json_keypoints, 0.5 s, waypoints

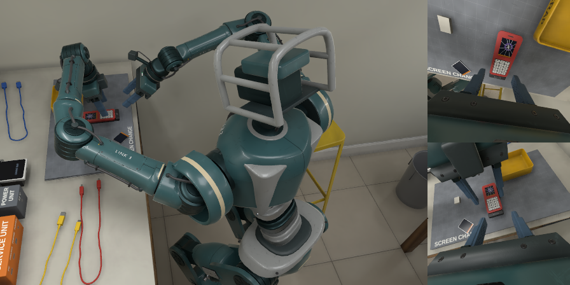R 513 104 83, 42 56 -71, 80 -60 1, 54. L 544 178 66, -11 -19 -98, 86 -50 0, 58. Base. Camera -314 570 921, 44 -49 -75, -69 -72 6
{"right": {"points": [462.2, 37.8, 168.5, 483.3, 126.7, 82.3, 542.9, 82.3, 83.2]}, "left": {"points": [557.5, 200.1, 183.1, 578.1, 158.1, 65.9, 510.5, 197.5, 66.0]}, "base": [0.0, 0.0, 0.000]}

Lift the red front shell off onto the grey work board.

{"right": {"points": [467.8, 39.2, 135.5, 482.9, 136.8, 57.9, 547.0, 99.1, 58.5]}, "left": {"points": [557.1, 200.0, 183.4, 577.9, 157.9, 66.3, 510.5, 197.5, 66.2]}, "base": [-0.1, 0.0, 0.000]}
